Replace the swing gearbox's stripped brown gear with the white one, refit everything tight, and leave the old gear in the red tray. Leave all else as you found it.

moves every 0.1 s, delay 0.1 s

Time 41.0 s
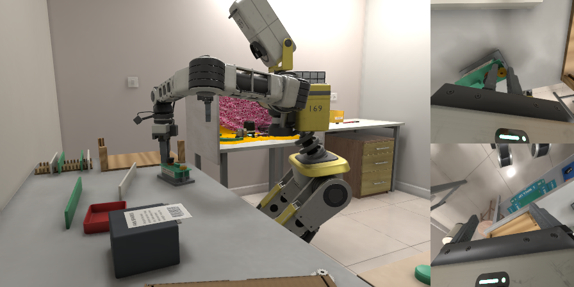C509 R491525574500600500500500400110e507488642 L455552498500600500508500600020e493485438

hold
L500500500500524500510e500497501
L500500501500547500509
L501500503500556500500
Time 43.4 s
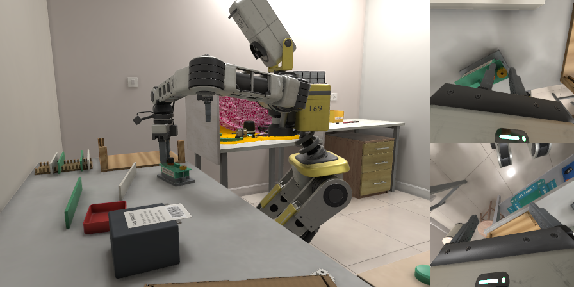C509 R491525574500600500500500400110e507488642 L455552498500600500517500598028e493485438

L502500502500556500500
L502500502500556500500
L502501502500556500500
L503500501500556500500
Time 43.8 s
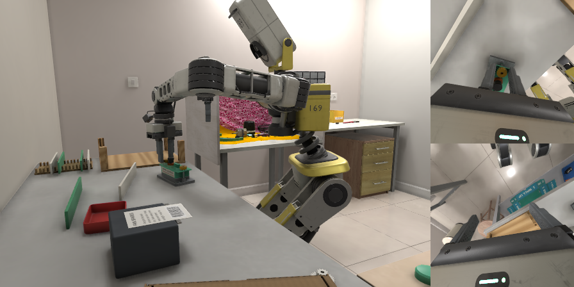C509 R491525574500600500500500400110e507488642 L456552499500600500583500555028e493486438

L503500500500554500500
L502500500500545500500e501499499
L501500500500530500472
L500499500500495500500
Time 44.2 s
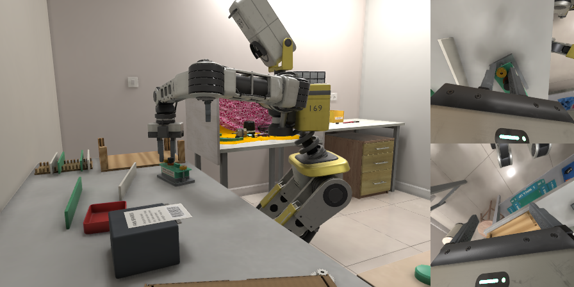C509 R491525574500600500500500400110e507488642 L457552499500600500598500481028e493488437

L498500500500462500500
L498500499500447500500
L497500499500444500500
L498500498500444500500e500495501
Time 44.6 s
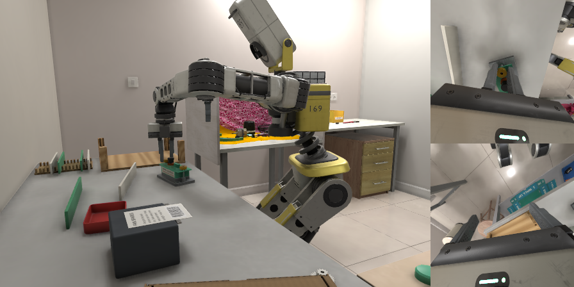C509 R491525574500600500500500400110e507488642 L456552499500600500598500519021e493487438

L498500498500444500500
L498500497500444500500
L499500497500446500500
L499500497500454500500
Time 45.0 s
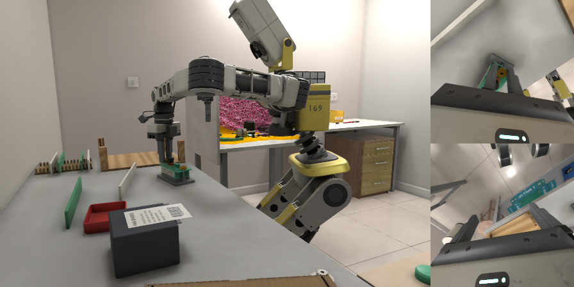C509 R491525574500600500500500400110e507488642 L455552499500600500552500586021e493486438

L500500498500466500500e501495500
L500500499500481500500
L500500499
hold
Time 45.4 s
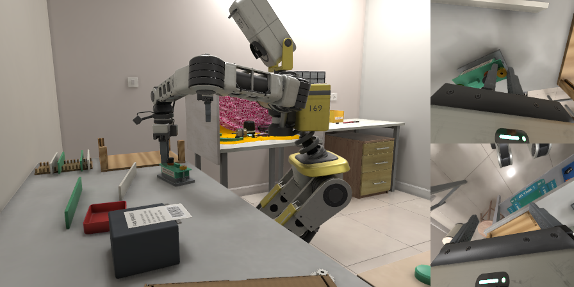C509 R491525574500600500500500400110e507488642 L455552498500600500503500600021e493484438

hold
L500500500500524500510
L501500501500547500507
L501500502500556500500
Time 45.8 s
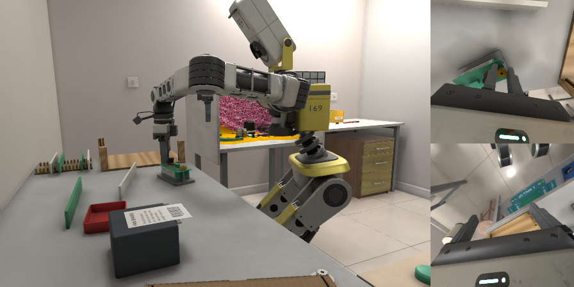C509 R491525574500600500500500400110e507488642 L455552498500600500515500599026e493485438

L501500503500556500500
L502500502500556500500
L503500502500556500500e500501500
L503500501500556500500
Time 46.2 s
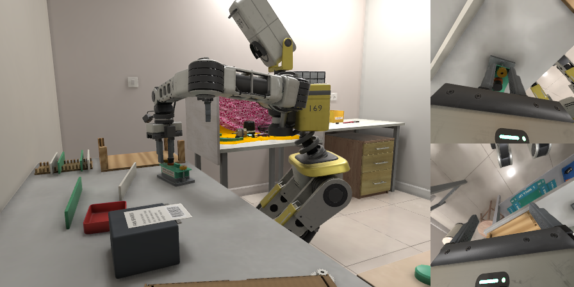C509 R491525574500600500500500400110e507488642 L456552499500600500583500555028e493487438

L503500501500554500500
L502500500500545500500
L501500500500530500472
L499500500500495500500
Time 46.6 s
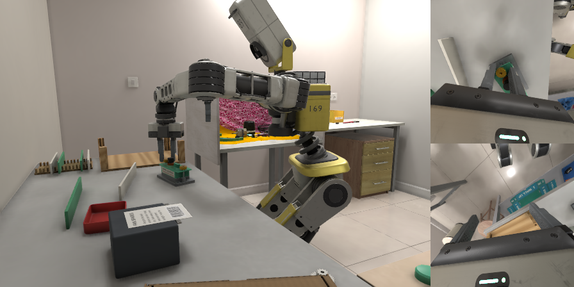C509 R491525574500600500500500400110e507488642 L457552499499600500598501481028e493488437

L498500500500462500500e500495501
L497500499500447500500
L497500499500444500500
L497500498500444500500
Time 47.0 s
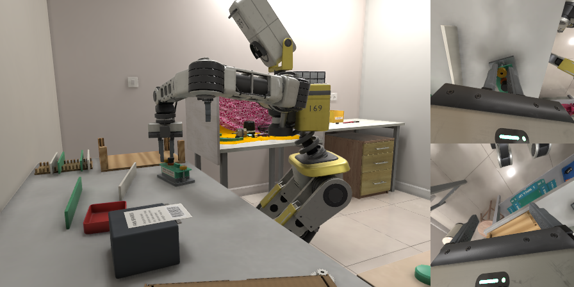C509 R491525574500600500500500400110e507488642 L457552499500600500598500519021e493487438

L498500498500444500500e501495500
L498500498500444500500
L499500497500446500500
L499500497500455500500
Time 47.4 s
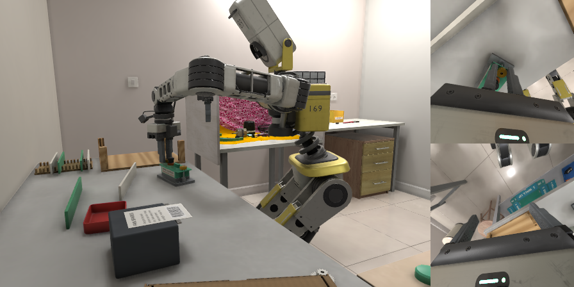C509 R491525574500600500500500400110e507488642 L456552498500600499552500586021e493486438

L499500498500470500510
L500500500500504500507
L500500501500537500500
L501500502500553500500e500500500
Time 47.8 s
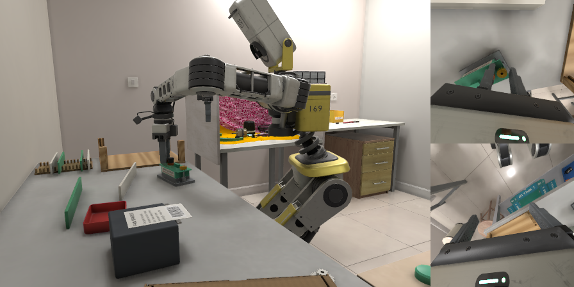C509 R491525574500600500500500400110e507488642 L455552498500600500517500599029e493485438

L502500502500555500500
L502500502500555500500
L502500502500554500500
L502500501500545500500
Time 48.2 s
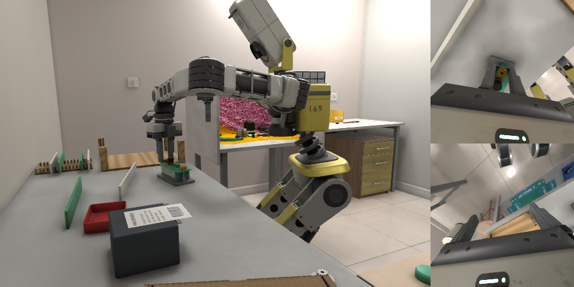C509 R491525574500600500500500400110e507488642 L456552499500600500583501556028e493486438

L501500501500530500472
L500500500500496500500
L499500499500462500500e500496501
L498500499500447500500
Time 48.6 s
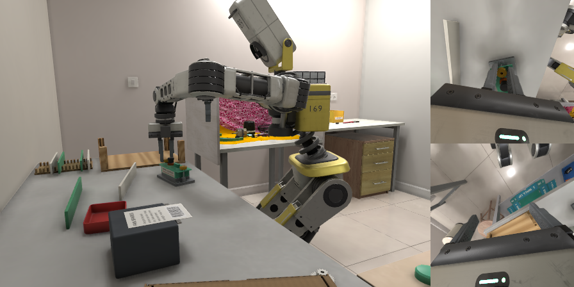C509 R491525574500600500500500400110e507488642 L456552499500600500598501522021e493488437

L498500498500445500500
L498500498500445500500
L499500497500446500500e501495500
L499500497500455500500
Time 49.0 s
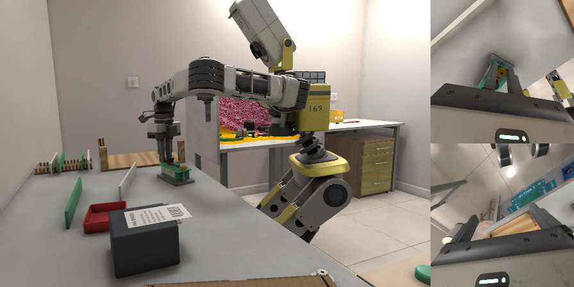C509 R491525574500600500500500400110e507488642 L456552498500600500551500586021e493486438

L499500498500466500500
L500500499500481500500
hold
hold
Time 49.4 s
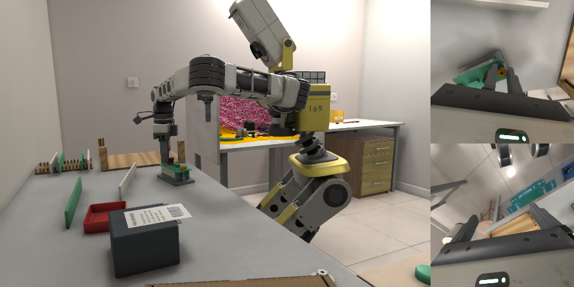C509 R491525574500600500500500400110e507488642 L455552498500600500503500600021e493485438

L500500500500523500510
L500500501500546500507
L500500501500555500500
L501500502500555500500e500502499
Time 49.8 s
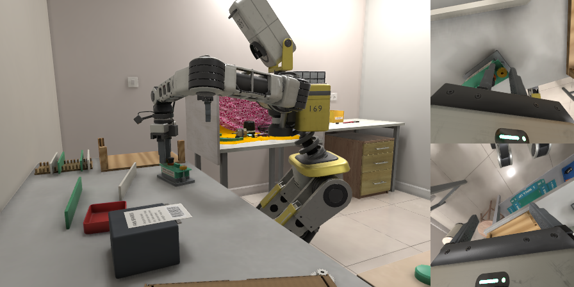C509 R491525574500600500500500400110e507488642 L455552498500600500535500594029e493486438

L502500502500555500500
L503500502500554500500
L502500501500545500500
L501500501500530500472
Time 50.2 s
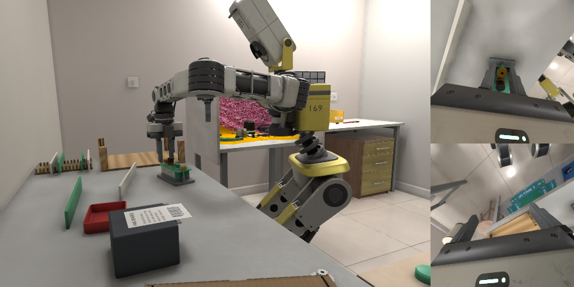C509 R491525574500600500500500400110e507488642 L456552499500600500592500539028e493487437

L500500500500496500500e500497501
L498501499500463500500e500496501
L498501499500447500500
L498501498500444500500
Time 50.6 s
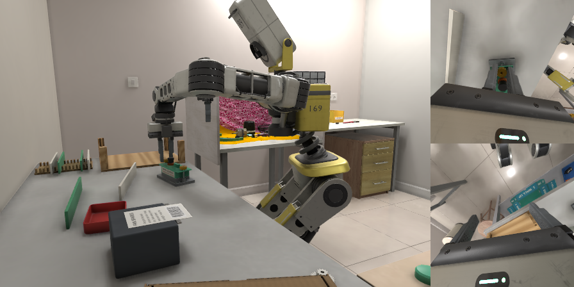C509 R491525574500600500500500400110e507488642 L456552499500600500592500540020e493487438

L498501498500445500500e501495500
L498501497500446500500
L499501497500455500500
L499500498500467500500
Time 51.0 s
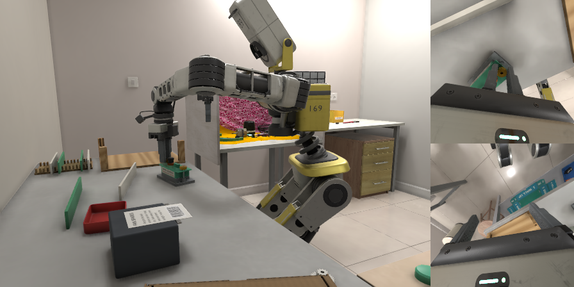C509 R491525574500600500500500400110e507488642 L455552498500600500533500594020e493485438

L499497498500481500500
L499495499
L500494500
hold
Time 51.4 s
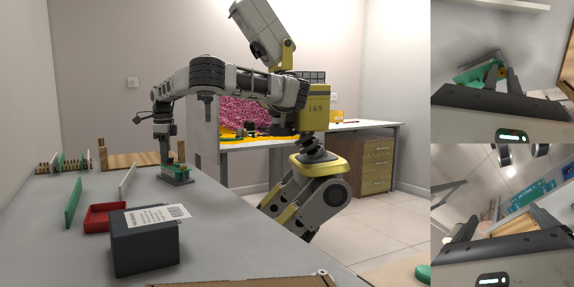C509 R491525574500600500500500400110e507488642 L455552497500600500502500600020e493485437

hold
hold
L500500500
L500503501500504500510
L500503501500523500508
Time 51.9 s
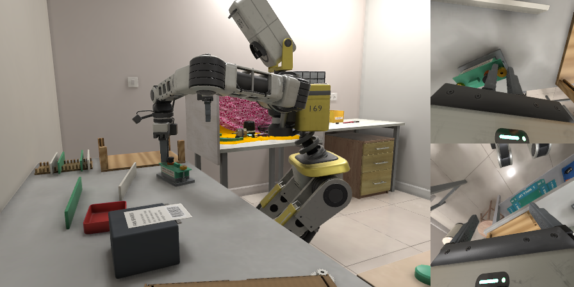C509 R491525574500600500500500400110e507488642 L455551497500600500502500600020e494485437

L501501501500544500500
L502501502500554500500e499502501
L502501502499556500500
L502500502500556500500
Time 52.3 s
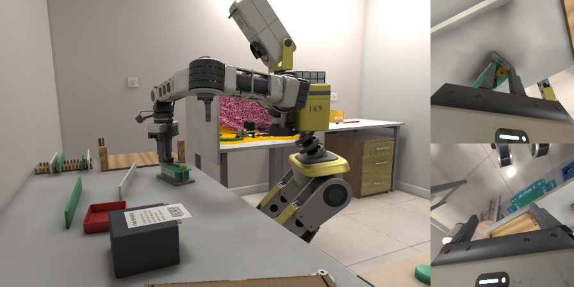C509 R491525574500600500500500400110e507488642 L455552498500600500554500584028e493486438

L503501501500556500500
L503500500500556500500
L502500500500554500500e500500500
L502500500500545500500
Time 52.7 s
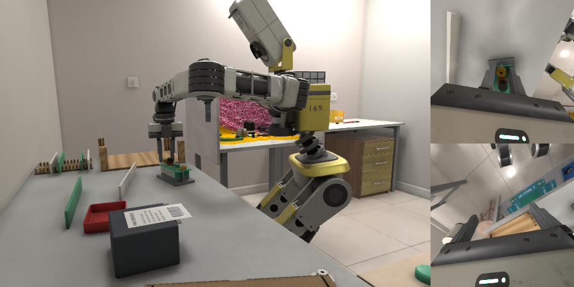C509 R491525574500600500500500400110e507488642 L456552499500600500599500516028e493488437

L501500500500530500472
L500500500500495500500
L498500500500462500500
L498500500500447500500
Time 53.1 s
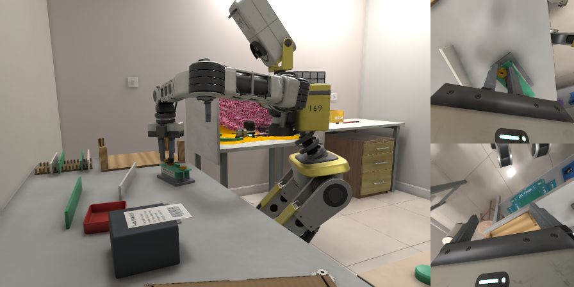C509 R491525574500600500500500400110e507488642 L457552499500600500598500480021e493488437

L498500499500444500500e500494502
L498500499500444500500
L498500498500444500500
L498500498500444500500
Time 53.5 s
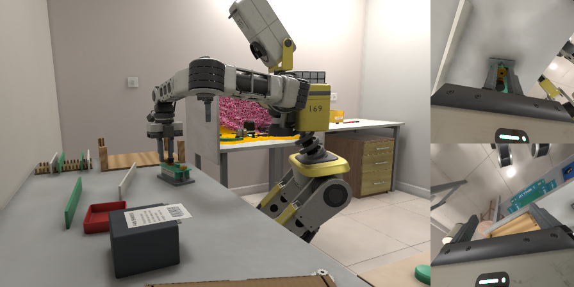C509 R491525574500600500500500400110e507488642 L456552499500600500582500557021e493486438

L499500497500445500500
L499501498500454500500
L499500498500467500500
L500497499500482500500
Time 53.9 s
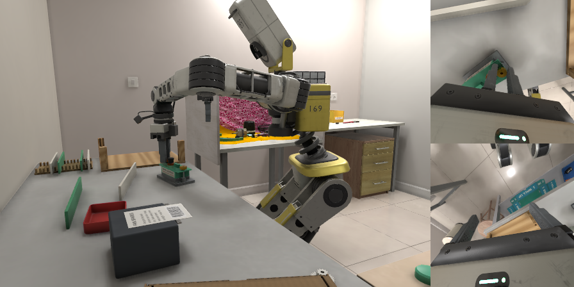C509 R491525574500600500500500400110e507488642 L455552498500600500518500598021e493486437

L500495499
L500495500500499500500
hold
hold
